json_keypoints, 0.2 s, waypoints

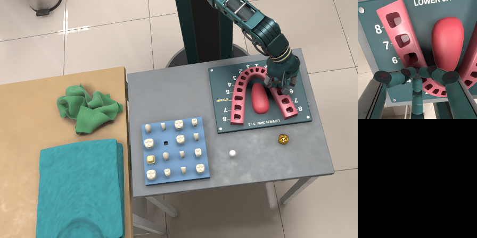R 333 244 60, 0 0 -100, -51 -86 0, 8, tips 0 -11 151, 10 6 151, -11 7 152. Base. Camera 868 64 1110, -36 -13 -92, -3 99 -12
{"arm": {"points": [333.0, 244.2, 179.7, 340.0, 255.9, 59.7, 326.0, 232.0, 59.7], "thumb": [0.0, -11.5, 151.4], "index": [10.1, 5.8, 150.9], "middle": [-11.4, 6.6, 152.0]}, "base": [0.0, 0.0, 0.000]}

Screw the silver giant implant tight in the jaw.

{"arm": {"points": [332.0, 244.2, 179.6, 337.9, 252.1, 59.6, 326.2, 235.9, 59.7], "thumb": [0.0, -6.5, 149.4], "index": [4.1, 1.9, 147.9], "middle": [-4.4, 1.6, 149.0]}}
